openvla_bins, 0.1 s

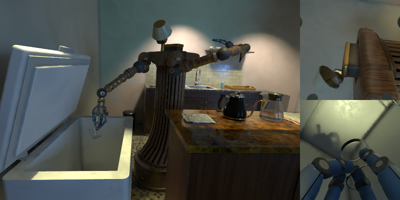R -428 223 1437, -10 99 9, -99 -10 3, 0, tips 0 -4 175, 32 4 189, 0 14 183, -26 2 189. L 698 -551 1806, -77 -19 61, 46 49 74, 195, tips 0 110 179, 110 0 179, 0 -110 179, -110 0 179. Camera 1398, 4 -98 -21

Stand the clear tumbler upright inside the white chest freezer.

127 133 135 129 137 128 0 128 128 128 128 128 128 128 128 128 128 128 128 128 128 128 128 128 128 255 128 128 128 128 128 128 128 128 128 128 128 128
